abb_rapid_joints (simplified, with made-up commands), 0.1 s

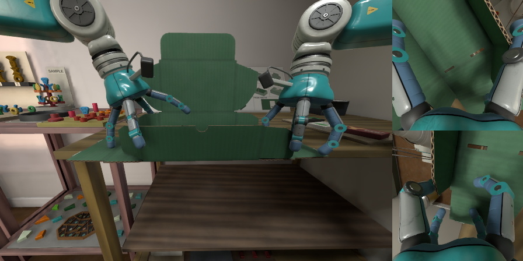R joints 79 59 -68 105 -72 88 -82, 409 -193 25, -23 15 -96, 78 -56 -27, 69, tips 0 -43 123, 43 0 123, 0 40 122, -42 0 123. L joints 84 55 -72 109 -83 65 -100, 449 99 38, 7 -39 -92, -99 -16 -1, 126, tips 0 90 111, 90 0 112, 0 -90 112, -91 0 111. Torso joints 388. Base. Head 0 17. Camera 170 0 125, 96 0 -30, 0 -100 0
T_ROB_R: MoveAbsJ [79.5,59.0,-68.2,105.3,-72.4,88.1,-82.3], v10, fine, tool0;
T_ROB_R: g_MoveTo 69.1;
T_ROB_R: Set_thumb [0.0,-42.5,123.2];
T_ROB_R: Set_index [42.7,0.0,123.4];
T_ROB_R: Set_middle [0.0,40.0,122.2];
T_ROB_R: Set_ring [-42.2,0.0,123.5];
T_ROB_L: MoveAbsJ [84.2,55.0,-72.1,109.0,-82.9,65.2,-100.3], v10, fine, tool0;
T_ROB_L: g_MoveTo 126.1;
T_ROB_L: Set_thumb [0.0,90.4,111.3];
T_ROB_L: Set_index [90.1,0.0,111.6];
T_ROB_L: Set_middle [0.0,-89.6,111.9];
T_ROB_L: Set_ring [-90.7,0.0,111.3];
Set_torso [388.2];
Set_base [0.0,0.0,0.0];
Set_head [-0.1,17.2];

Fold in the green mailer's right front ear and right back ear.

T_ROB_R: MoveAbsJ [79.0,59.1,-68.5,105.2,-72.7,85.7,-73.9], v40, fine, tool0;
T_ROB_R: g_MoveTo 74.6;
T_ROB_R: Set_thumb [0.0,-42.0,123.2];
T_ROB_R: Set_index [42.4,0.0,123.5];
T_ROB_R: Set_middle [0.0,44.6,123.3];
T_ROB_R: Set_ring [-41.9,0.0,123.5];
T_ROB_L: MoveAbsJ [83.4,55.2,-72.0,109.1,-83.3,64.2,-100.8], v40, fine, tool0;
T_ROB_L: Set_thumb [0.0,89.9,111.5];
T_ROB_L: Set_index [90.4,0.0,111.6];
T_ROB_L: Set_middle [0.0,-91.9,110.5];
T_ROB_L: Set_ring [-90.2,0.0,111.5];
